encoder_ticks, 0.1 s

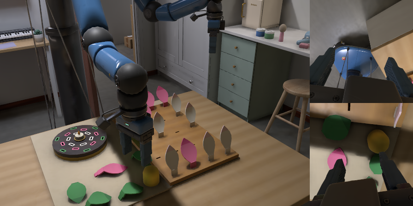R joints 55 32 63 0 -95 -112, 388 -660 86, -1 0 -100, 84 -54 -1, 65. L joints -22 32 82 0 -113 21, 571 22 191, 0 0 -100, 0 -100 0, 94. Torso joints 747. Base. Camera 581 -1303 581, -18 87 -45, 98 19 -3
2675,2409,2762,2043,969,772,65,1803,2408,2980,2046,758,2292,94,747,0,0,2048

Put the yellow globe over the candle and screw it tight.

2652,2473,2651,2049,1018,675,65,1803,2407,2981,2047,757,2292,94,747,0,0,2048
